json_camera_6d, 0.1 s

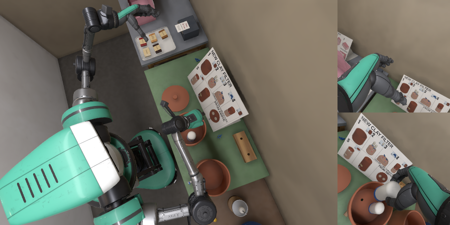R 114 32 877, 9 23 97, 87 -50 3, 41, tips 15 19 124, 24 75 125, 6 76 125, -10 43 56, -22 42 51. L -70 -349 734, 79 37 49, -37 92 -9, 96, tips 15 12 123, 21 -106 124, 4 -106 125, -13 -107 122, -28 -104 102. Base. Camera 1191, -9 -23 -97
{"right": {"position": [0.114, 0.032, 0.877], "rotation": [-0.487, -0.839, 0.243, 0.868, -0.495, 0.030], "gripper": 0.041, "thumb": [0.015, 0.019, 0.124], "index": [0.024, 0.075, 0.125], "middle": [0.006, 0.076, 0.125], "ring": [-0.010, 0.043, 0.056], "little": [-0.022, 0.042, 0.051]}, "left": {"position": [-0.070, -0.349, 0.734], "rotation": [0.487, 0.114, -0.866, -0.374, 0.923, -0.089], "gripper": 0.096, "thumb": [0.015, 0.012, 0.123], "index": [0.021, -0.106, 0.124], "middle": [0.004, -0.106, 0.125], "ring": [-0.013, -0.107, 0.122], "little": [-0.028, -0.104, 0.102]}, "base": [0.000, 0.000, 0.000]}

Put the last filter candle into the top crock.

{"right": {"position": [0.091, 0.027, 0.909], "rotation": [-0.523, -0.817, 0.242, 0.848, -0.528, 0.049], "gripper": 0.027, "thumb": [0.017, 0.047, 0.116], "index": [0.022, 0.060, 0.122], "middle": [0.006, 0.062, 0.121], "ring": [-0.010, 0.043, 0.055], "little": [-0.021, 0.041, 0.052]}, "left": {"position": [-0.070, -0.349, 0.733], "rotation": [0.486, 0.114, -0.866, -0.374, 0.923, -0.089], "gripper": 0.096, "thumb": [0.015, 0.012, 0.123], "index": [0.021, -0.106, 0.124], "middle": [0.004, -0.106, 0.125], "ring": [-0.013, -0.107, 0.122], "little": [-0.028, -0.104, 0.102]}, "base": [0.000, 0.000, 0.000]}
